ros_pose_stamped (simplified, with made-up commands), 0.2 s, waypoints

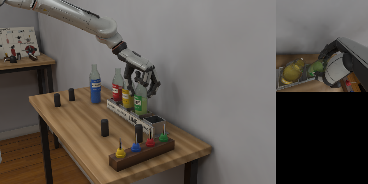R 738 -140 140, 0 0 -100, 79 -62 0, 46, tips 22 34 176, 34 101 178, 9 102 178, -15 61 80, -31 60 72. Base. Camera 91 -1099 507, 53 80 -30, 83 -55 -1
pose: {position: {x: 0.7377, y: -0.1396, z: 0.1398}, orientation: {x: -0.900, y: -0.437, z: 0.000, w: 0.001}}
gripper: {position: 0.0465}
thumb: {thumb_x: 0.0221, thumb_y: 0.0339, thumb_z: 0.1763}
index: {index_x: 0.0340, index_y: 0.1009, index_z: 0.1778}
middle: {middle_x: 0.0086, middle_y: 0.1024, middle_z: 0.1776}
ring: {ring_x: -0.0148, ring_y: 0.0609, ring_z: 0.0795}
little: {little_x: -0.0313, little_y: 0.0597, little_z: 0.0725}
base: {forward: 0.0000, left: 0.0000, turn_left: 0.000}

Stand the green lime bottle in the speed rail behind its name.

pose: {position: {x: 0.7368, y: -0.1395, z: 0.1373}, orientation: {x: -0.899, y: -0.437, z: 0.002, w: 0.002}}
gripper: {position: 0.0319}
thumb: {thumb_x: 0.0241, thumb_y: 0.0589, thumb_z: 0.1693}
index: {index_x: 0.0317, index_y: 0.0874, index_z: 0.1744}
middle: {middle_x: 0.0085, middle_y: 0.0900, middle_z: 0.1740}
ring: {ring_x: -0.0151, ring_y: 0.0614, ring_z: 0.0791}
little: {little_x: -0.0307, little_y: 0.0596, little_z: 0.0725}
base: {forward: -0.0001, left: 0.0002, turn_left: 0.000}
